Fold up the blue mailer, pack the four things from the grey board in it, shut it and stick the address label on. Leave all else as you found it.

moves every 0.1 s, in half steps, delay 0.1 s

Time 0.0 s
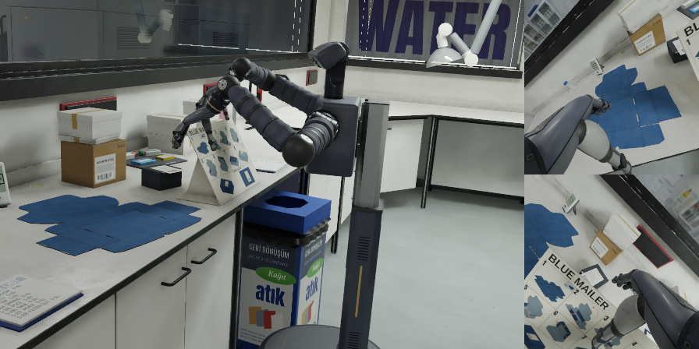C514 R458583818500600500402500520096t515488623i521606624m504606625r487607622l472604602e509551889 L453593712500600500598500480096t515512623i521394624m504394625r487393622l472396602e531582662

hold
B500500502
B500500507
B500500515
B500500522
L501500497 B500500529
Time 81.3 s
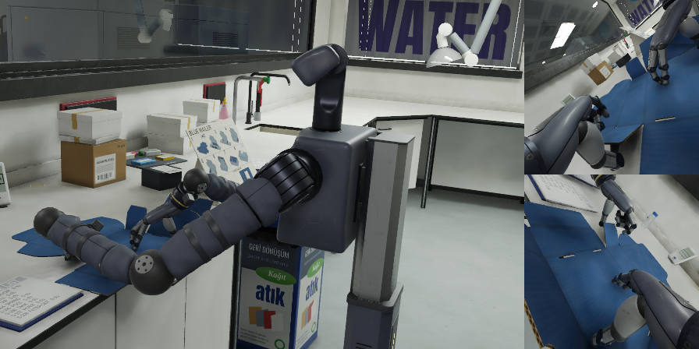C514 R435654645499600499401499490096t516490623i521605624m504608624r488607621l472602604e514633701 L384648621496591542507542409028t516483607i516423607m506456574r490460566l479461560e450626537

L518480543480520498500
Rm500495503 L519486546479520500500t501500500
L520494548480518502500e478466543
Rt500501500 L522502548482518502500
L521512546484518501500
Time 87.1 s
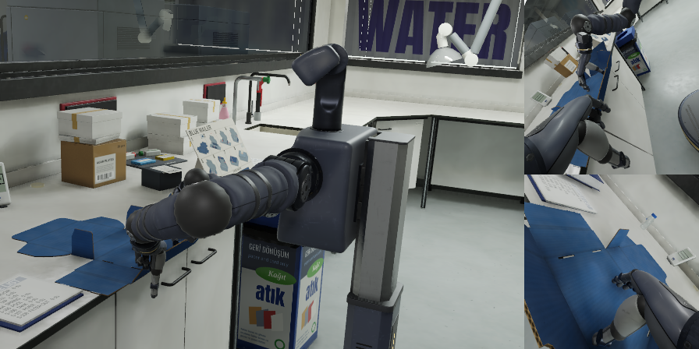C514 R434654645497600500401497490096t516492623i521605624m504607626r488607621l472604602e514633701 L446648576499599514504514401061t515505625i515402625m506456574r490460566l479461560e480574481

Rm500493502 L435486519
Rm500493501 L440482521
L445488524500494500500
L445496526500486500500
L452500532498482501500
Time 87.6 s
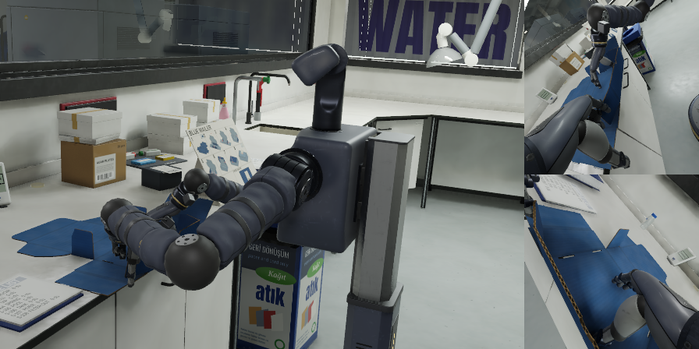C514 R434654645498600500401498490096t516492623i521605624m504606625r488607621l472604602e514633701 L432645581499599514506514401060t515505625i515402625m506456574r490460566l479461560e476599485

L461500542498482501500
L473502555500480500500
L486502561500480500500
L499500563501480502500i500498500
L512500563501480502500
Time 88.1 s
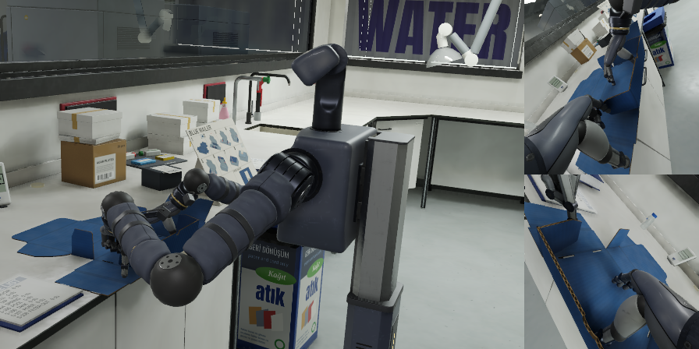C514 R434654645498600500401498490096t516492623i521605624m504606625r488607621l472604602e514633701 L423645594497599513525513404060t515505625i515403626m506456574r490460566l479461560e468612496

L526502561500480500500
L538502555500480500500
Rm500494502 L546500546500480500500
L552502538500482500500
L555504527500484500500i500499499
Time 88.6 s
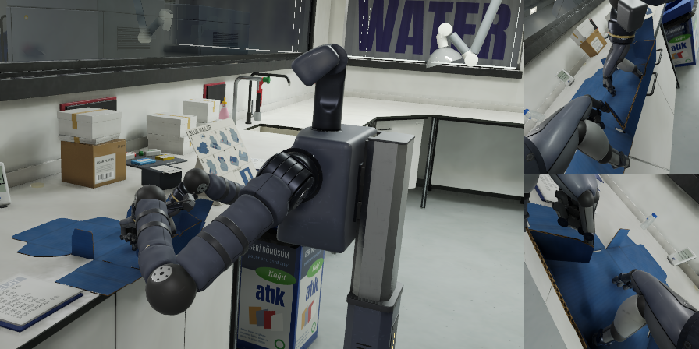C514 R434654645498600500401498490096t516492623i521605624m504606625r488607621l472604602e514633701 L433644609494599512542514411061t515505625i515401626m506456574r490460566l479461560e464622506

L553502515500484500500
L545500504500486500500
L536500501499490498500
L523502499
L510504499i501501501
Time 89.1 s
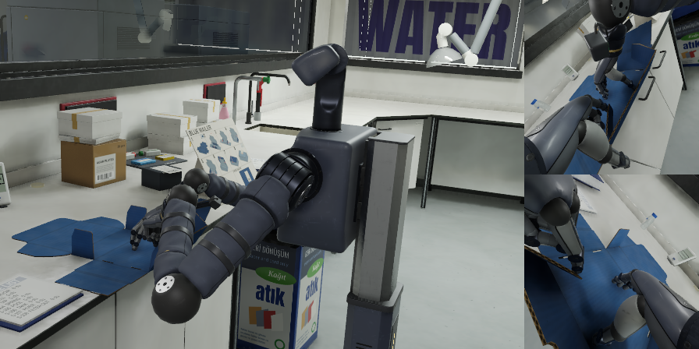C514 R434654645498600499401498490096t516492623i521605624m504606625r488607621l472604602e514633701 L446644611493599512553514417061t515505625i515400625m506456574r490460566l479461560e466628510

L487502500500504500500
L463502503500508500500i501502501
L442502497500514500500i500502500
L429502487500520500500i500502500
L429500474500520500500
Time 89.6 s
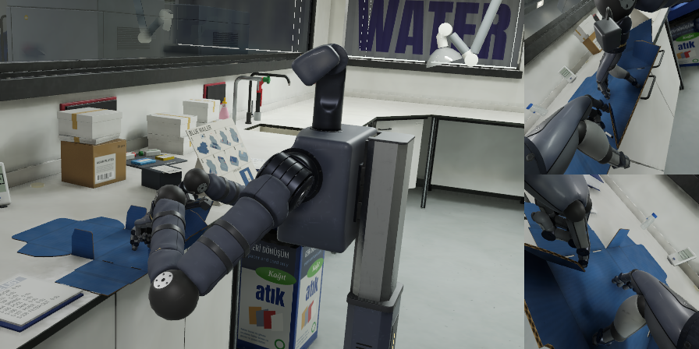C514 R434654645498600499401498490096t516492623i521605624m504606625r488607621l472604602e514633701 L438645611493599512546514413060t515505625i515402625m506456574r490460566l479461560e465626509

L438498465500518500500i500499500
L452474467500516500500
Rt500500499 L464446474500512500500t500498500i500504500
L475428481500508500500t500492499i500512495
L483424486500506500500t500489495i500512493
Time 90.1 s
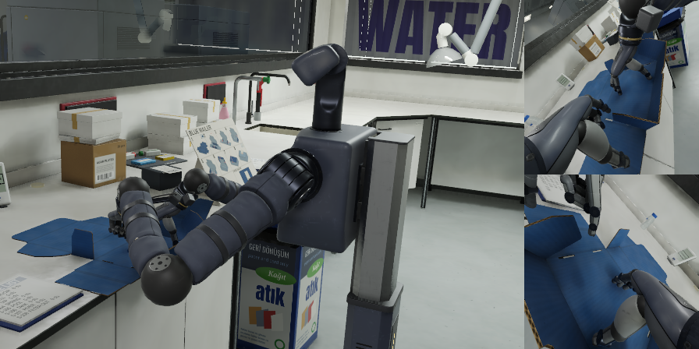C514 R434654645498600499401498490096t516491623i521605624m504606625r488607621l472604602e514633701 L425637603495599513533514407057t515503625i515405625m506456574r490460566l479461560e462616503

Rt500502501m500494502 L489450493t500490491i501512484
L495482497499500498500t501488483i501510486
Lt501490486i500503492
L496502501t500495492i500502497
Rt500501500 Lt499499500
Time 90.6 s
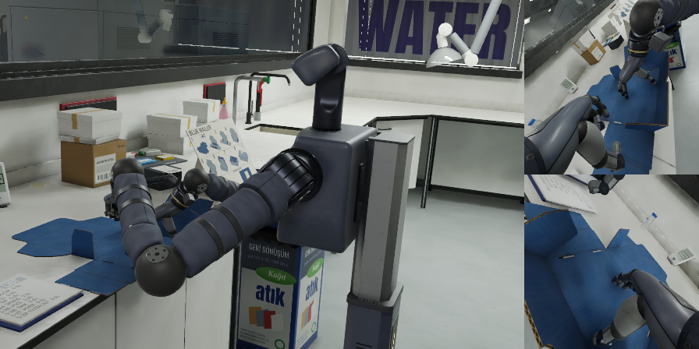C514 R434654645498600499401498490096t515492623i521605624m504607625r488607621l472604602e514633701 L423627601496599513531514406030t516484608i516422608m506456574r490460566l479461560e460611503

Lt500493499i501509497m500500497r500500498l500500498
Lt500499499i500501500m500501500r500501500l501500500
Lm500500501r500500501l500500501
Lr500500501l500500501
hold
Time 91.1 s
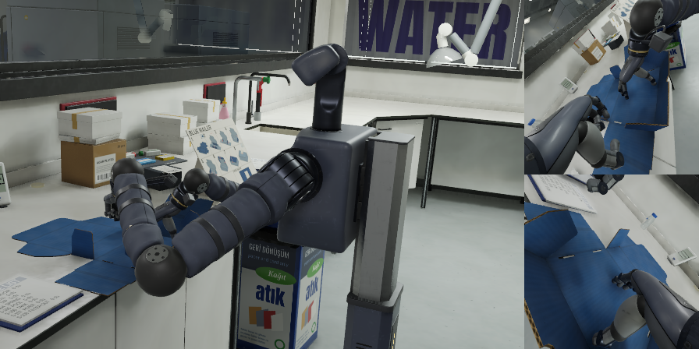C514 R434654645498600499401498490096t515492623i521605624m504607625r488607621l472604602e514633701 L423628601496599513531514406027t516483607i516424607m506457574r490460566l479461560e460611503

Li500499500
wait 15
Rm501494501
hold
hold
R503520501499500492500t500501500
hold
Rm500494503
hold
hold
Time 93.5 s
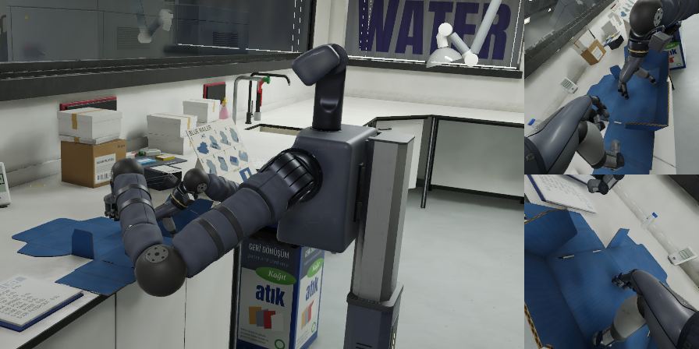C514 R434654645498600499401498490096t516491623i521605624m504607625r488607621l472604602e514633701 L423628601496599513531514406028t516483607i516423607m506456575r490460566l479461560e460611503

Rm500493502
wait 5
Rm501494502
hold
hold
hold
L506522473502494499500
L517544446504486501500
Rm500494502 L522550432505484503500
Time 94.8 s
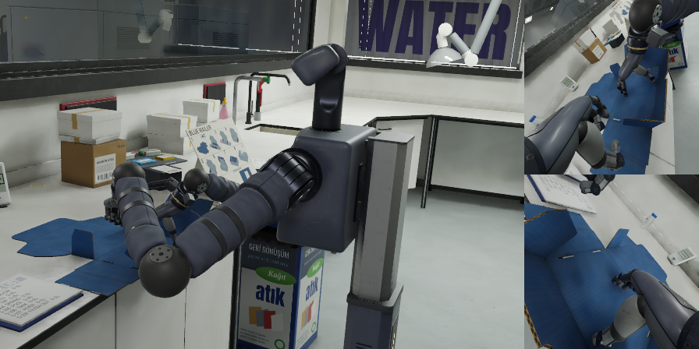C514 R434654645498600499401498490096t516491623i521605624m505606625r488607621l472604602e514633701 L425631597495599514535514407028t516483607i516423607m506456575r490460566l479461560e462610500

L520548437505482503500
L507546456508476504500
L493544473511468507500
L488544481511464509500
L489544485512464511500e524510490
